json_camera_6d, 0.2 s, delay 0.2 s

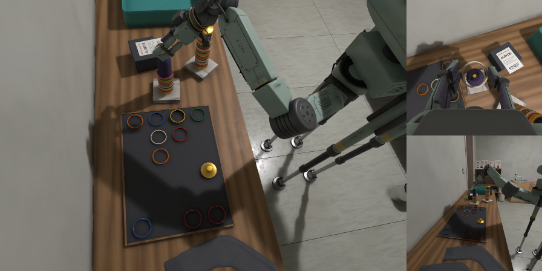R -130 -291 765, -72 23 65, 14 -87 47, 59. Base. Camera 841, 9 -41 -91
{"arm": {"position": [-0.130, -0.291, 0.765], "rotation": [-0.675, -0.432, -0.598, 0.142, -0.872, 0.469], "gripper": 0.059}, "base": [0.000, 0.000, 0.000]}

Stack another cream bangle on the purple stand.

{"arm": {"position": [-0.132, -0.276, 0.796], "rotation": [-0.675, -0.432, -0.598, 0.142, -0.871, 0.470], "gripper": 0.056}, "base": [0.000, 0.000, 0.000]}
